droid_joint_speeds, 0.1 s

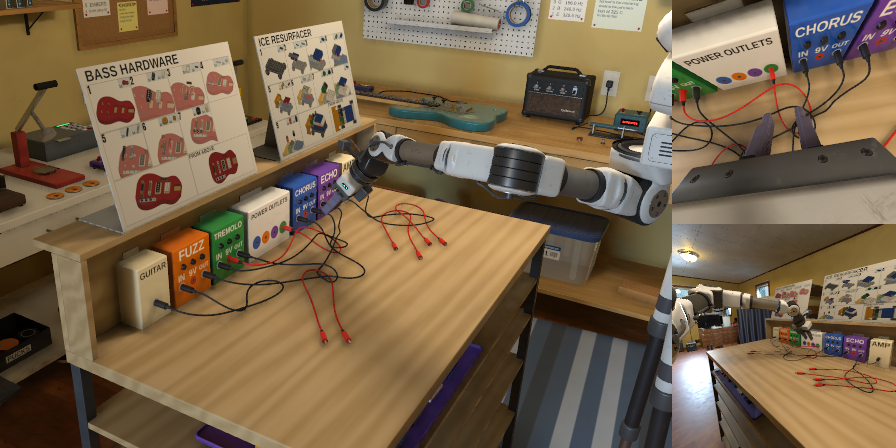R joints -62 107 99 94 96 47 -39, 902 141 977, 62 -2 -78, -1 -100 1, 31. Torso joints 621. Base. Camera 144 1517 1600, 44 -81 -39, -87 -49 3

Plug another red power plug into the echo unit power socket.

[0.02, -0.02, 0.02, -0.04, -0.01, 0.00, 0.03, 0.72, 0.000, -0.194, -0.100, 0.00]
